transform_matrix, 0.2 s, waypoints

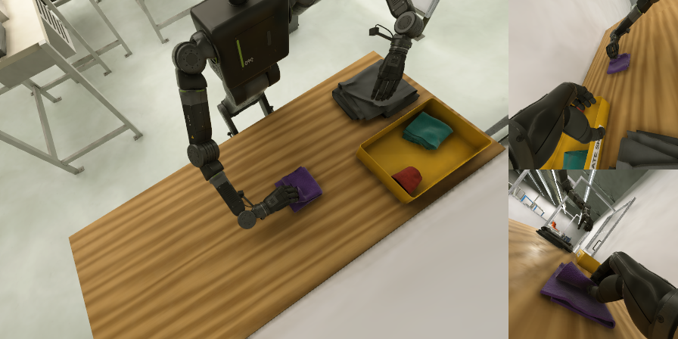R 459 -140 846, 2 74 -67, 2 67 74, 0, tips 13 37 125, 16 54 126, 3 51 127, -12 47 122, -28 49 109. L 371 326 1012, 11 -18 -98, -52 83 -21, 52, tips 15 -13 124, 21 -81 125, 4 -81 125, -13 -81 122, -28 -83 110. Base. Camera 711 -333 1786, -41 12 -91, 54 83 -14
right matrix: -1.000 0.020 0.019 0.459 0.028 0.674 0.738 -0.140 0.002 0.738 -0.675 0.846; gripper: 0.000; thumb: 0.013 0.037 0.125; index: 0.016 0.054 0.126; middle: 0.003 0.051 0.127; ring: -0.012 0.047 0.122; little: -0.028 0.049 0.109
left matrix: -0.849 -0.518 0.109 0.371 -0.529 0.829 -0.180 0.326 0.002 -0.210 -0.978 1.012; gripper: 0.052; thumb: 0.015 -0.013 0.124; index: 0.021 -0.081 0.125; middle: 0.004 -0.081 0.125; ring: -0.013 -0.081 0.122; little: -0.028 -0.083 0.110
base: 0.000 0.000 0.000

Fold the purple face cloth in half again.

right matrix: -1.000 0.016 0.023 0.460 0.028 0.667 0.745 -0.147 -0.003 0.745 -0.667 0.843; thumb: 0.018 0.065 0.113; index: 0.019 0.037 0.119; middle: 0.005 0.041 0.121; ring: -0.012 0.046 0.122
left matrix: -0.849 -0.518 0.109 0.371 -0.529 0.829 -0.180 0.326 0.003 -0.211 -0.978 1.012
